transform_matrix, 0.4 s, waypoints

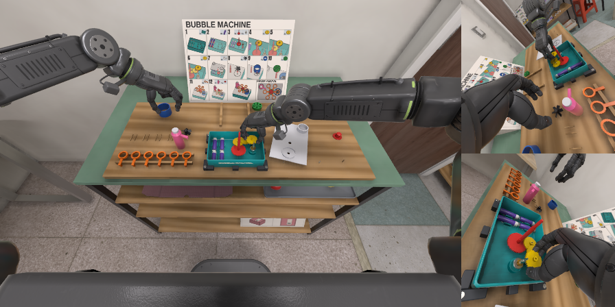R 511 -69 67, 0 1 -100, 50 87 1, 28, tips 13 17 104, 20 59 105, 6 58 105, -9 36 47, -18 35 43. L 549 190 160, 0 0 -100, -31 95 0, 42, tips 13 -12 105, 20 -66 105, 6 -67 105, -8 -33 55, -18 -33 50. Base. Head 0 54. Camera 127 1 522, 58 0 -82, 0 -100 0
right matrix: -0.868 0.497 0.002 0.511 0.497 0.868 0.006 -0.069 0.001 0.006 -1.000 0.067; gripper: 0.028; thumb: 0.013 0.017 0.104; index: 0.020 0.059 0.105; middle: 0.006 0.058 0.105; ring: -0.009 0.036 0.047; little: -0.018 0.035 0.043
left matrix: -0.951 -0.309 0.002 0.549 -0.309 0.951 0.001 0.190 -0.003 0.000 -1.000 0.160; gripper: 0.042; thumb: 0.013 -0.012 0.105; index: 0.020 -0.066 0.105; middle: 0.006 -0.067 0.105; ring: -0.008 -0.033 0.055; little: -0.018 -0.033 0.050
base: 0.000 0.000 0.000
head: 0.002 0.951

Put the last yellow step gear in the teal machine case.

right matrix: -0.868 0.497 0.003 0.511 0.497 0.868 0.006 -0.069 0.000 0.007 -1.000 0.064; gripper: 0.013; thumb: 0.014 0.029 0.102; index: 0.020 0.053 0.104; middle: 0.005 0.052 0.103
left little: -0.018 -0.032 0.050
base: 0.000 0.000 0.001
